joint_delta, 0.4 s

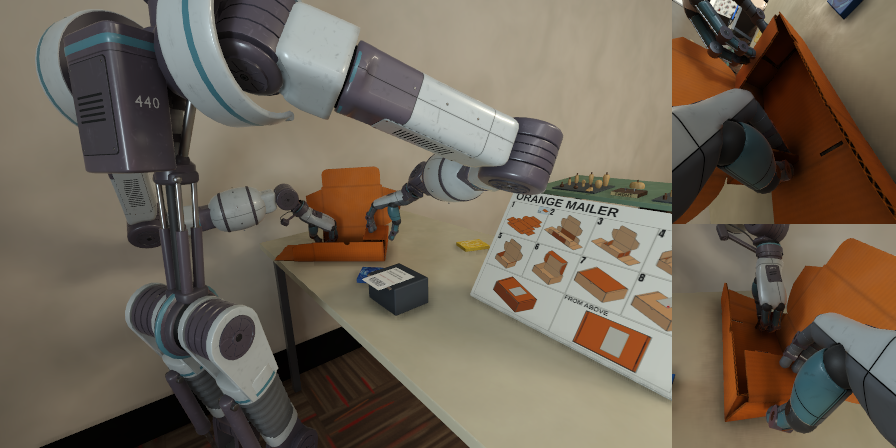R joints 57 48 -72 92 105 -43 -58, 621 -121 91, 5 21 -98, 20 96 22, 62, tips 21 18 153, 30 99 155, 6 102 154. L joints 24 34 -40 107 32 -54 -26, 596 107 23, 33 17 -93, -47 88 0, 0, tips 20 -46 152, 26 -63 152, 6 -63 154. Torso joints 568. Base. Camera -433 -581 481, 82 50 -29, 50 -86 -9

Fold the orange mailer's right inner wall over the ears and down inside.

R516445525410569370348493t500503500i500496500m500494500 L500496496483500508493501t505472489i503515493m501510495 T498 B500500500
